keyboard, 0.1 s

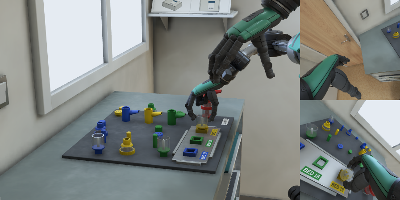R 166 482 1460, 0 100 2, -96 -1 29, 44, tips 14 17 125, 24 76 126, 6 76 126, -10 42 59, -22 40 54. L 184 217 926, 1 100 0, 99 -1 11, 96, tips 15 12 123, 21 -106 124, 4 -106 125, -13 -107 122, -28 -104 102. Base. Camera 553, 0 28 96, 100 2 0

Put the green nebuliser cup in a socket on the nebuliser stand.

R> r5 z3 thumb 0 -1 0 index 0 1 0 middle 0 1 0 ring 0 0 2
